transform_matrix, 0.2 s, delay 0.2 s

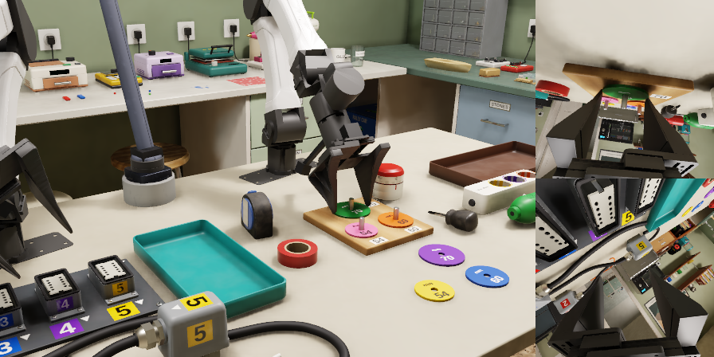R 291 -326 110, 79 31 -54, -5 90 43, 75. L 328 209 28, 65 -20 -74, 29 96 0, 69. Camera 934 -550 422, -69 64 -34, 68 73 0
right matrix: -0.617 -0.053 0.785 0.291 0.312 0.900 0.305 -0.326 -0.722 0.434 -0.539 0.110; gripper: 0.075
left matrix: -0.703 0.291 0.649 0.328 0.215 0.957 -0.196 0.209 -0.678 0.002 -0.735 0.028; gripper: 0.069

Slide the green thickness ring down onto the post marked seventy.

left matrix: -0.700 0.291 0.652 0.329 0.215 0.957 -0.197 0.209 -0.681 0.002 -0.732 0.027; gripper: 0.075
